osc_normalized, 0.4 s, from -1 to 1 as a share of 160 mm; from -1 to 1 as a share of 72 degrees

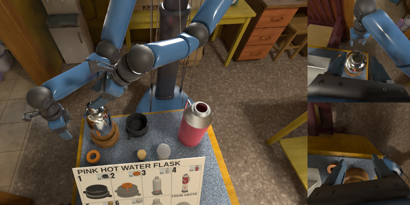R 495 -557 107, 0 0 -100, -96 -29 0, 70. L 494 -386 314, -1 -71 -70, -100 2 0, 63. Base. Camera 873 -241 797, -57 8 -82, 11 99 2

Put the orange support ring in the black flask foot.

[0.000, 0.000, 0.000, 0.000, 0.000, 0.000, -0.49, -0.009, -0.091, -0.189, 0.000, 0.000, 0.000, -0.35, 0.000, 0.000, 0.000]
